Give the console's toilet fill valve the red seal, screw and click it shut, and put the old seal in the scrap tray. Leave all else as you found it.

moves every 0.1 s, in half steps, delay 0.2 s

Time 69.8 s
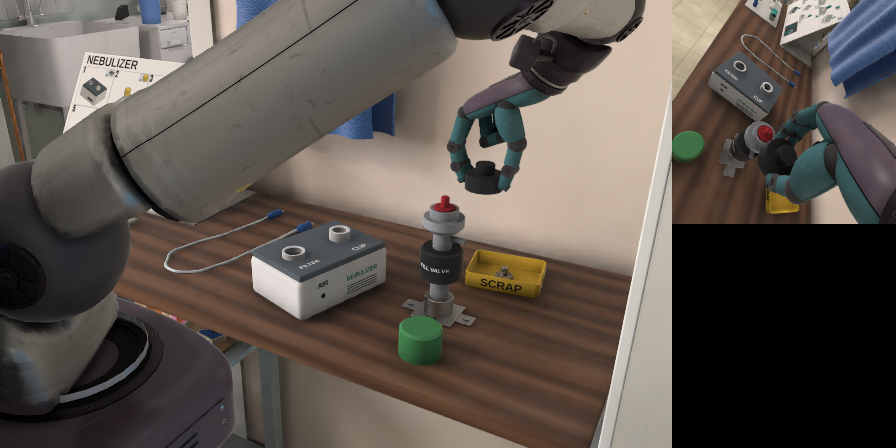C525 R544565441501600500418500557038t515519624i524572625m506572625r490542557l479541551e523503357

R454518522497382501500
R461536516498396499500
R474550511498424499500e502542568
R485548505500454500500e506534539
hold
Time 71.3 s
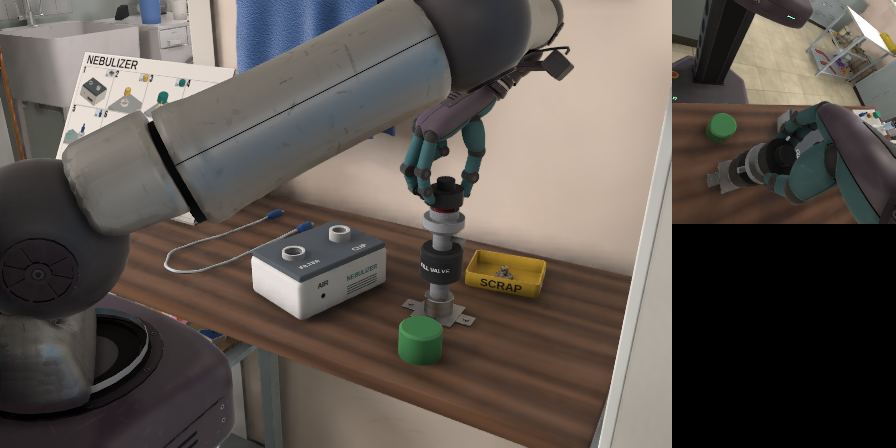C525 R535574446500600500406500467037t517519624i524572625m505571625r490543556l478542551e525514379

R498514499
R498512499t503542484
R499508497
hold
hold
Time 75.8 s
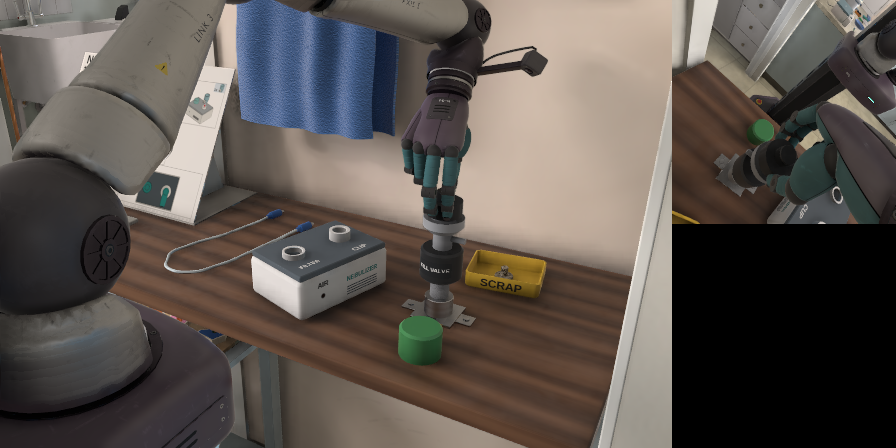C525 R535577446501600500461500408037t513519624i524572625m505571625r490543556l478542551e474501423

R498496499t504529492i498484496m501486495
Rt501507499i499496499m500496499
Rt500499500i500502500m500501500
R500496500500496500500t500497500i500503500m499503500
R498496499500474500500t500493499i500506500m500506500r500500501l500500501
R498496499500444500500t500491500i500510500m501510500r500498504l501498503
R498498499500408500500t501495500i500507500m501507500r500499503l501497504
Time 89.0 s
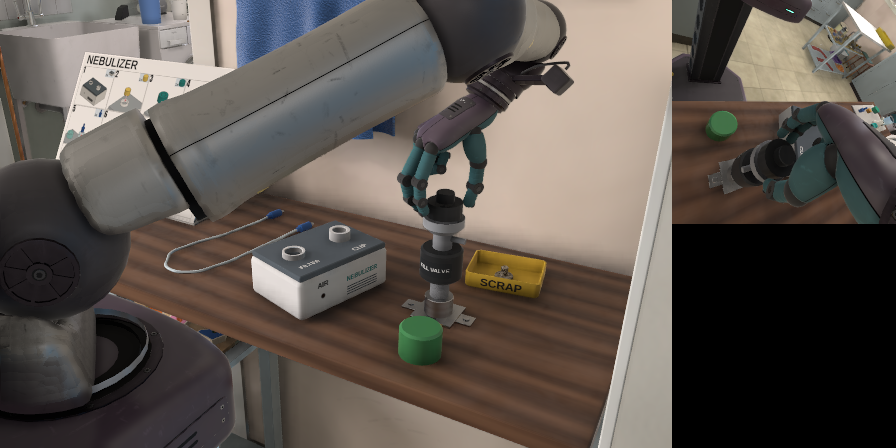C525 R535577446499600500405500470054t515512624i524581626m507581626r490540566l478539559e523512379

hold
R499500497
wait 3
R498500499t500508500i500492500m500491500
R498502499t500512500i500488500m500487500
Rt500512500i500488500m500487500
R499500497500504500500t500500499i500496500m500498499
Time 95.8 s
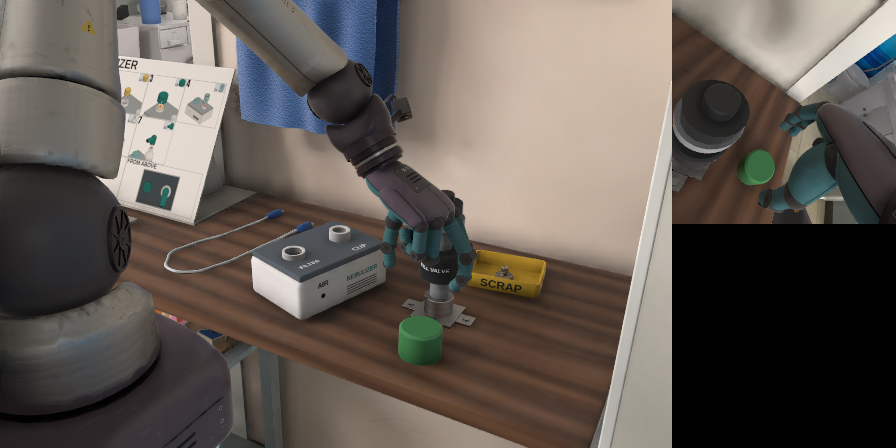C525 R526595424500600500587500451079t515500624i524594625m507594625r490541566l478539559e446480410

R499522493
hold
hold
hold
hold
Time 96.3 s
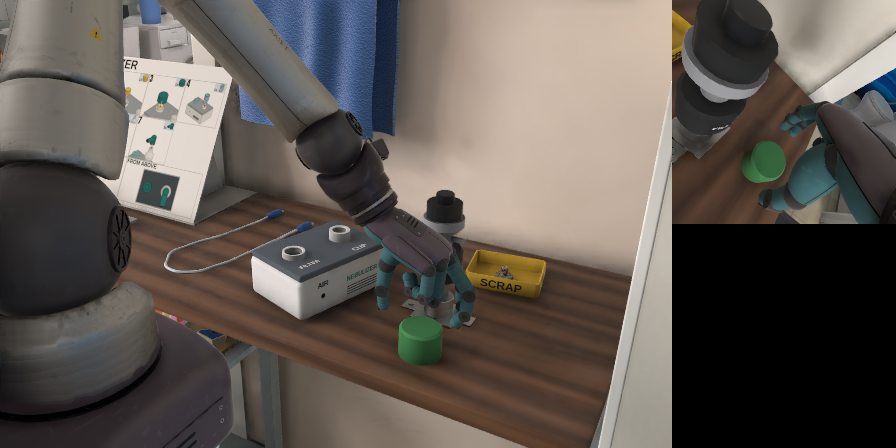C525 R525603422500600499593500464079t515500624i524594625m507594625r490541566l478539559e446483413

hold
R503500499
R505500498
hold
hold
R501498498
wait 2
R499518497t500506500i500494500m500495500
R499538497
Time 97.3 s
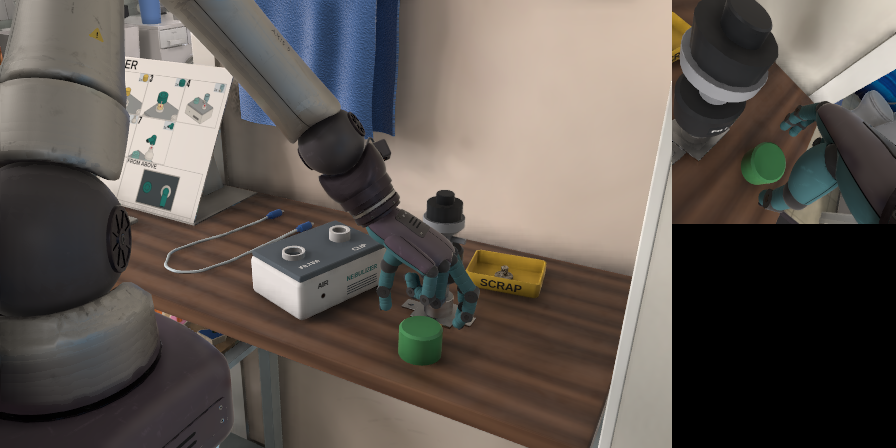C525 R526603422500600499593500464079t515500624i524594625m507594625r490541566l478539559e446483413

R499552497t500506500i500494500m500495500
R501550498t500506500i500494500m500495500
R501538498t500506500i500494500m500495500
R501526498t500505500i500494500m500495500
Rt500505500i500495500m500495500
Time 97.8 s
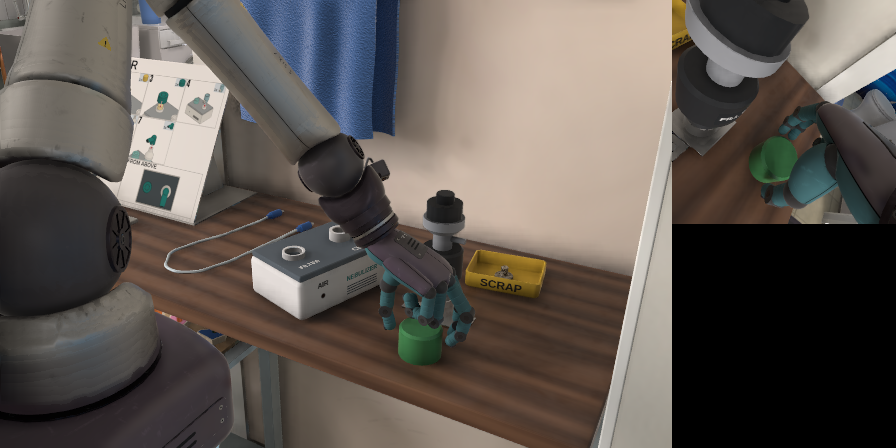C525 R526612422500600499593500464061t515509624i524584625m507586625r490541566l478539559e447490420

Rt500504500i500495500m500495500
Rt500504500i500495500m500495500
Rt500499500i500500501m500495500
Ri500501500m500495500
Rt500508500i499496500m500497500
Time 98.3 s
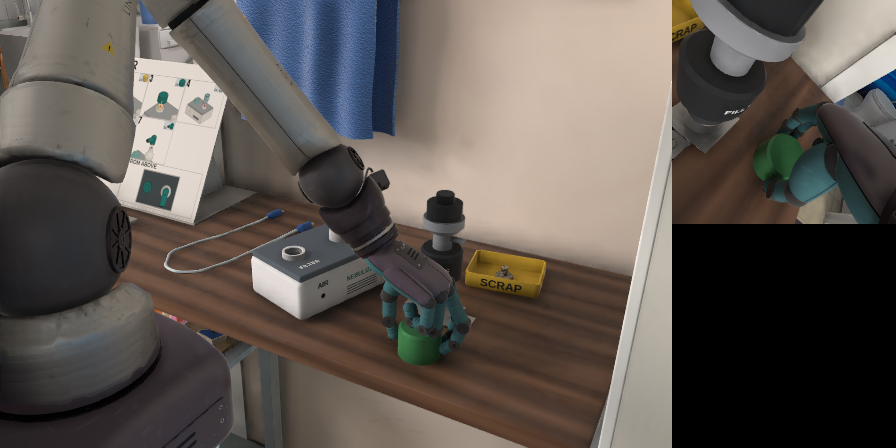C525 R526613422500600499593500464051t515513624i524579625m506579625r490541566l478539559e447491421

Rt502526496i499487498m500491498r500500498l501500498
Rt503541489i498480496m499484495r500500497
Rt504544485i498478495m499480493l501501497
Rt504544484i498476494m499478492r500500497
R501486498501498498500t504543485r500500497l500500498
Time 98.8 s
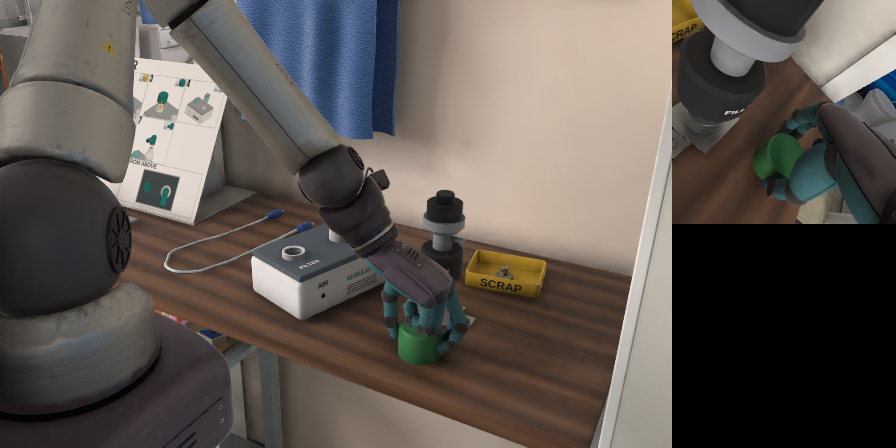C525 R526613422500600499593500464046t515516624i524578625m506578625r490540563l479539557e447491421

R501458498501494498500l500500498
R501426498500488500500r500500497l500500498
R501398498500482500500e496416414
R502382501502474501500r500501497l500501498e498406393
R505374504500470500500e500406379
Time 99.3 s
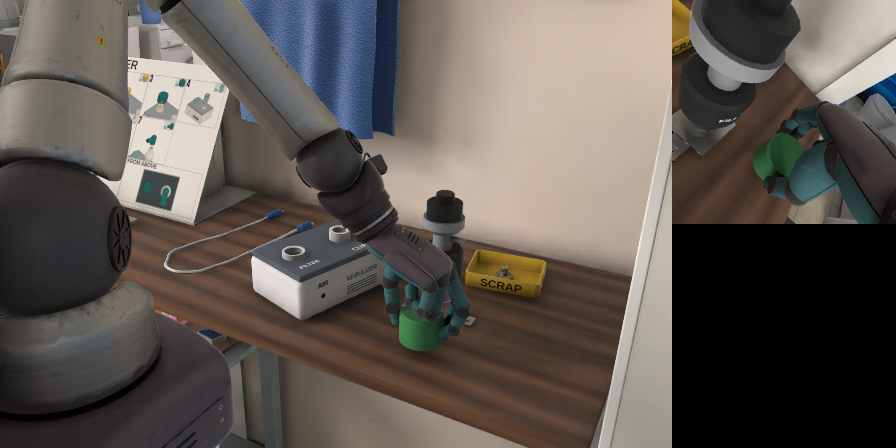C525 R526604423500600500595500469046t515516624i525577625m506577625r490540559l479540554e445483414

R507372509500466500500e504416370
R508372516500464500500i497476494r499501499l500501498
R511374526500462500500
R515378537500462500500
R522390552500462500500m500478493r500501499
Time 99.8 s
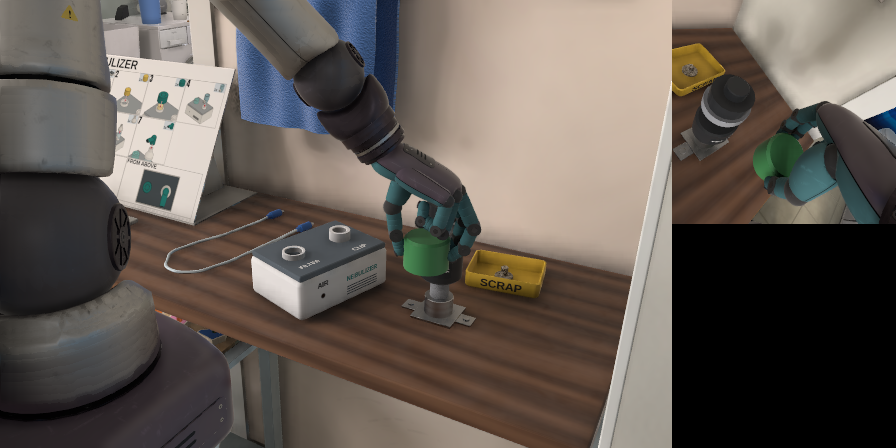C525 R527578425500600500600500493046t515516624i525577625m506577625r490542557l478542551e446466387

R530408570500464500500
R535444583500466500500
R535488588500470500500
R529526572500476500500
R519548544
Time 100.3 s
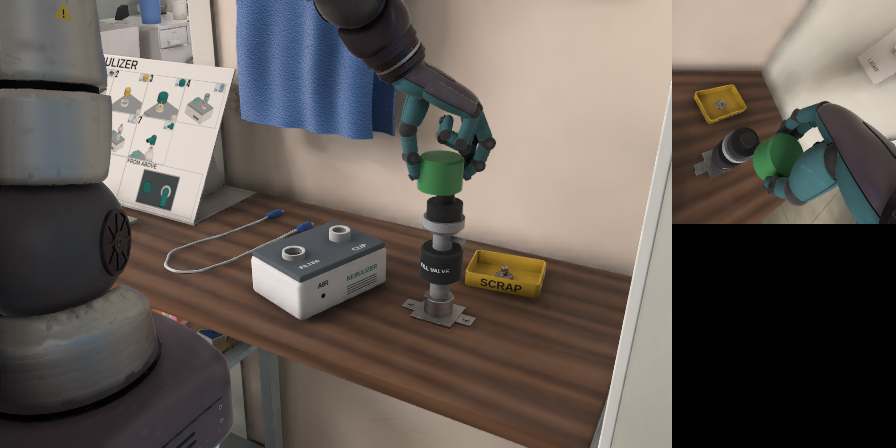C525 R533562442500600499598500520046t515516624i525577625m506577625r490543556l478542550e451464381

R508546518502492501500
hold
hold
hold
R501500498
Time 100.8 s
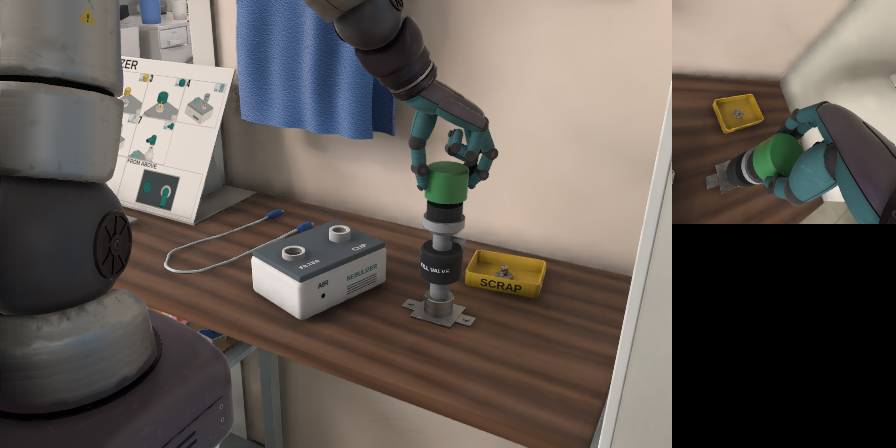C525 R535569446500600500597500525046t515516624i525577625m506577625r490543556l478542550e454467388

hold
R501500498
R501502498
R501506498
R499510497
R499514497
R499514497
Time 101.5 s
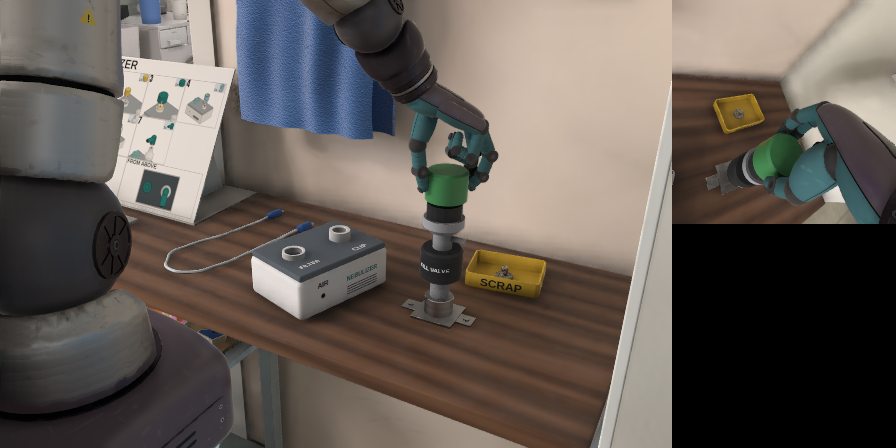C525 R535570446500600500597500525046t515516624i525577625m506577625r490543556l478542550e454467389

R501512498
hold
hold
R500500496
hold
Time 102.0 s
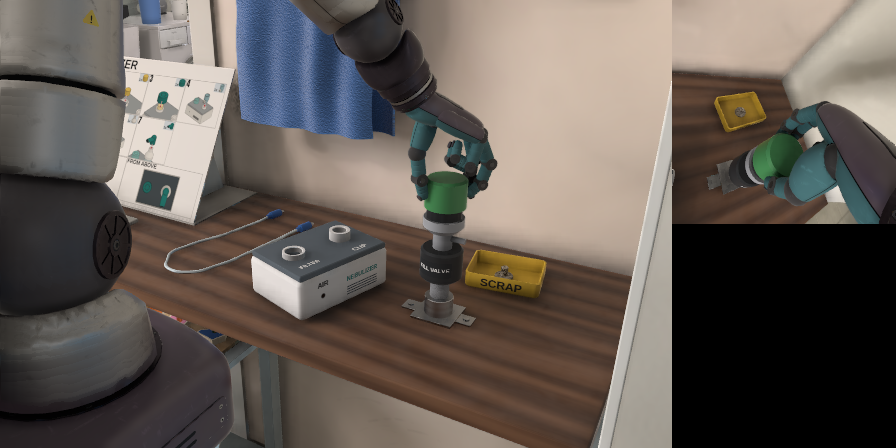C525 R535572446500600500597500525046t515516624i525577625m506577625r490543556l478542550e454468391

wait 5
R499498497
hold
hold
R499510497i496475494m500478493
R499522497
R499532497
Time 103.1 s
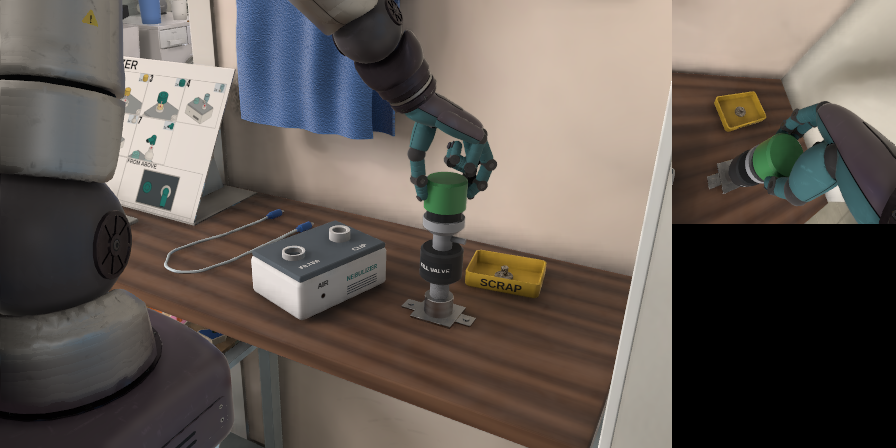C525 R535573446500600500597500525046t515516624i524577625m506577625r490543556l478542550e454468391

R501536498
R502536496
R500542496
R500540496t504544484i498476494
R498536495
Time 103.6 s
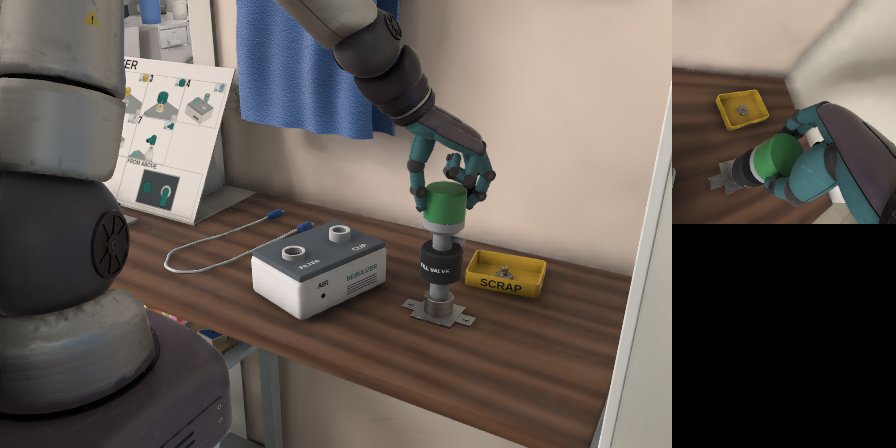C525 R535577446500600501597499525046t515515624i523576625m506577625r490543556l478542550e455469394

R498522495
R497506497
R497498497
R497494497
hold
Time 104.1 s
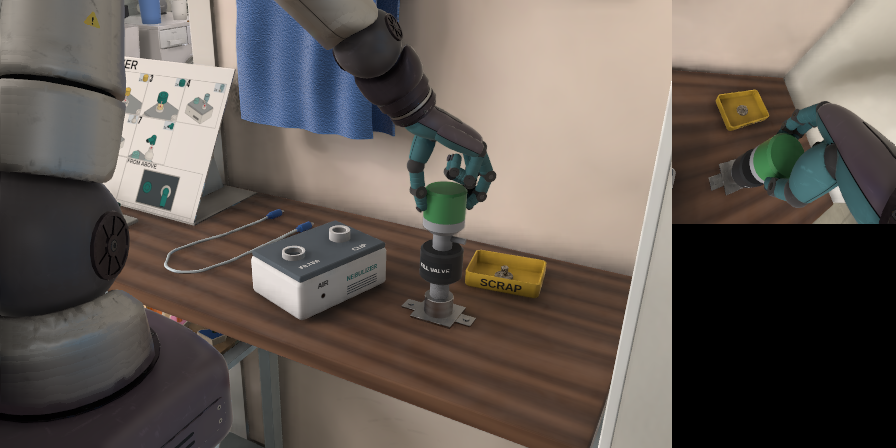C525 R535576446500600500597500525046t515515624i524576625m506577625r490543556l478542550e455469393

hold
R500496496
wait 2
Rt503534491i498482496m500483495
R499494497t501512499i499494500m500494499
R499492497t500499500i500501500m500501500
R499486497t500497500i500503500m500503500
R499466497t500495500i500504500m500504500
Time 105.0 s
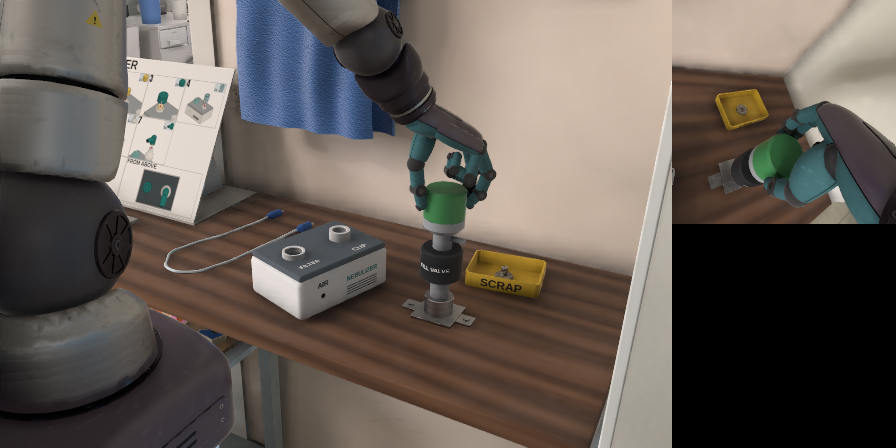C525 R535576446500600500597500525049t515514624i524578626m506578625r490543556l478542550e455469393

R496442494t500484499i499516499m500516499r500500503l500499504
R481426477t500482499i500520499m500520499r500499504l500499503
R461422458t500488500i500512500m500513500r500498507l501498506
R440430435i500503500m500504500r500499504l500499502
R428444423m500499500r500501503l501498503
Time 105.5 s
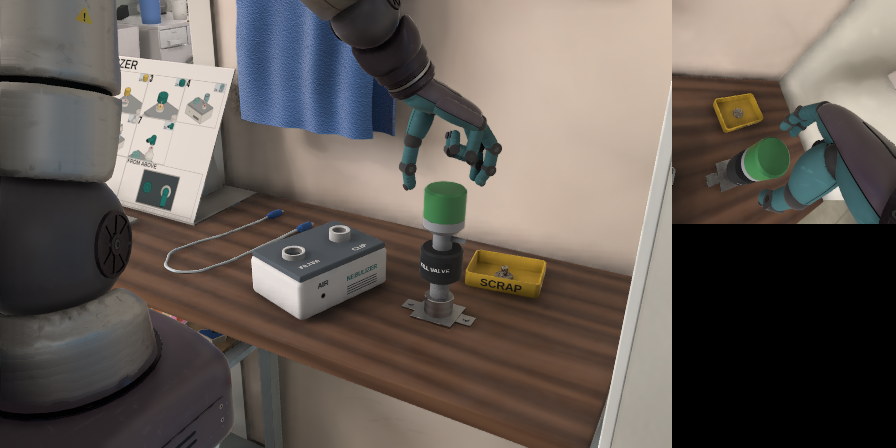C525 R532565443500600500597500525087t515496624i524598625m506598625r490541560l478540554e452465383

R433462427t500501500m500499500r500500502l501499503
R445476439r500500502
R466488462
Rr500499501l500501501
Rr500499501
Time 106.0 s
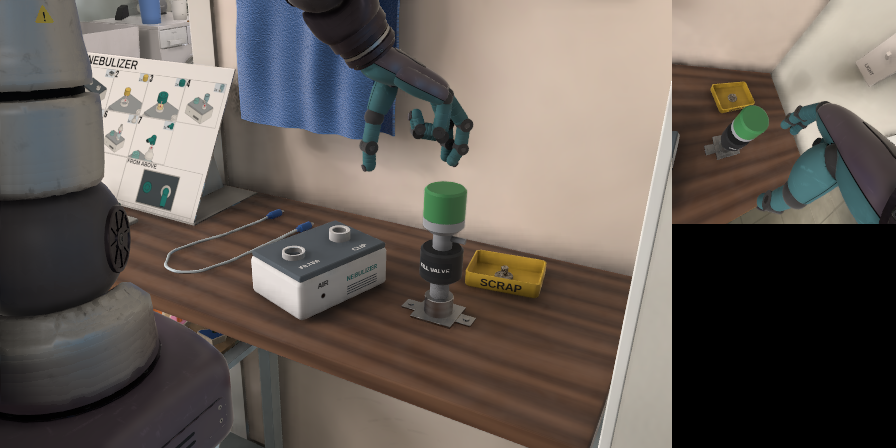C525 R520557430500600500597500525085t515497624i524597625m506597625r490541565l479539559e447460360

hold
Rr500500501
hold
hold
hold
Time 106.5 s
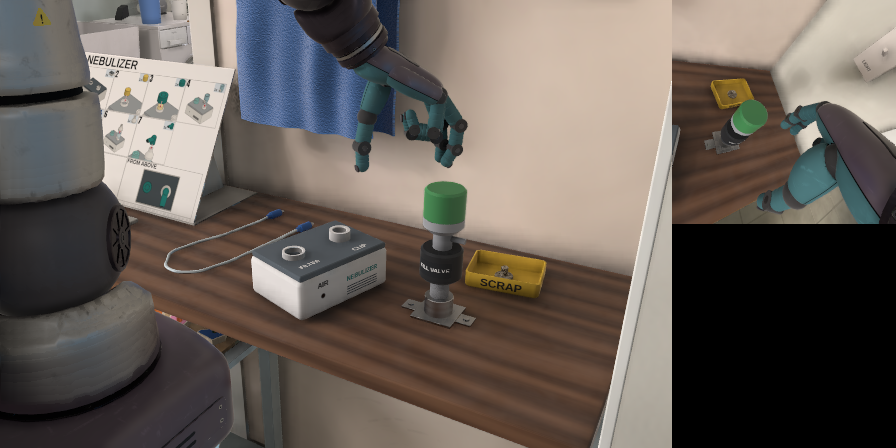C525 R519557429500600500597500525085t515497624i524597625m506597625r490540566l479539559e447460359

hold
hold
hold
hold
hold
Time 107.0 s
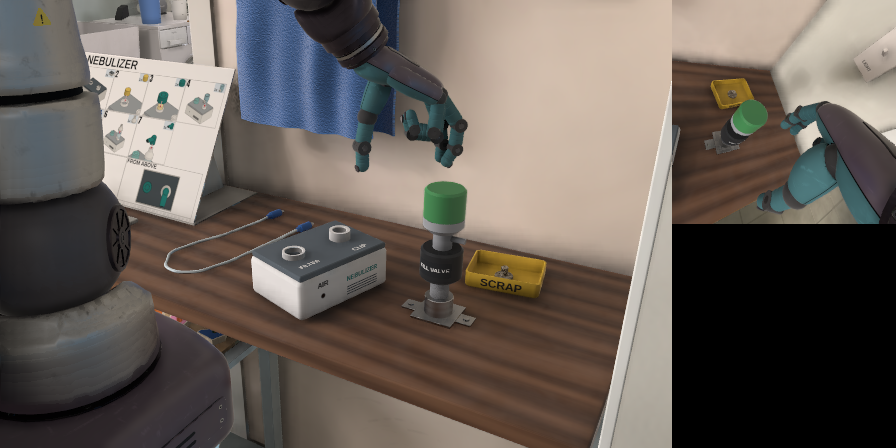C525 R519557430500600500597500525085t515497624i524597625m506597625r490540566l479539559e447460359

done
